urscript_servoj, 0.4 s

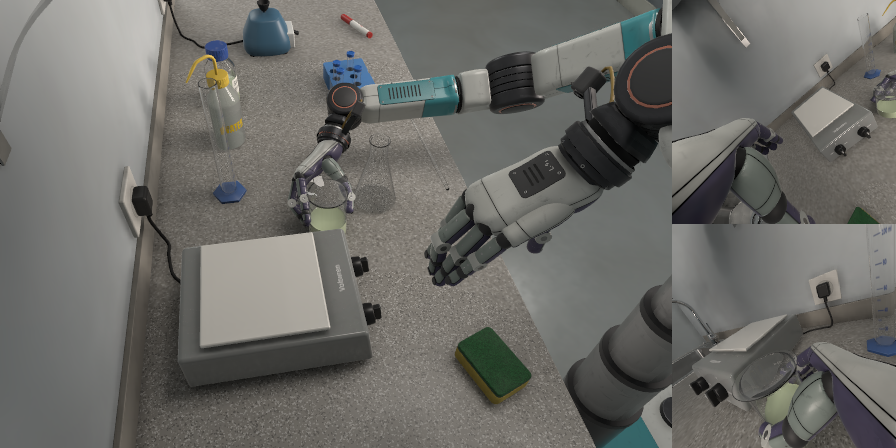R joints 37 35 -22 53 107 -66 -15, 596 -244 48, -18 85 -50, 98 20 0, 65, tips 15 7 123, 21 87 123, 4 86 123, -12 83 119, -28 84 106. L joints 91 38 -75 122 61 -98 79, 474 62 291, 0 0 -100, -100 0 0, 93, tips 15 10 122, 21 -103 119, 4 -105 123, -13 -106 119, -28 -102 98. Torso joints 512. Camera 691 365 705, -12 -66 -75, -99 17 1
servoj([0.6522, 0.6097, -0.3787, 0.9255, 1.8717, -1.1582, -0.2542]) # right
rq_move(76) # right
set_thumb([0.015, 0.007, 0.123]) # right
set_index([0.021, 0.087, 0.123]) # right
set_middle([0.004, 0.086, 0.123]) # right
set_ring([-0.012, 0.083, 0.119]) # right
set_little([-0.028, 0.084, 0.106]) # right
servoj([1.5961, 0.6556, -1.3075, 2.1338, 1.0701, -1.7033, 1.3764]) # left
rq_move(0) # left
set_thumb([0.015, 0.010, 0.122]) # left
set_index([0.021, -0.103, 0.119]) # left
set_middle([0.004, -0.105, 0.123]) # left
set_ring([-0.013, -0.106, 0.119]) # left
set_little([-0.028, -0.102, 0.098]) # left
set_torso([0.512])

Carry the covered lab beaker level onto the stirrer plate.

servoj([0.6517, 0.6372, -0.3761, 0.9983, 1.8629, -1.1554, -0.1842]) # right
rq_move(122) # right
set_thumb([0.015, 0.027, 0.120]) # right
set_index([0.021, 0.074, 0.123]) # right
set_middle([0.004, 0.078, 0.122]) # right
set_ring([-0.012, 0.080, 0.119]) # right
set_little([-0.028, 0.081, 0.107]) # right
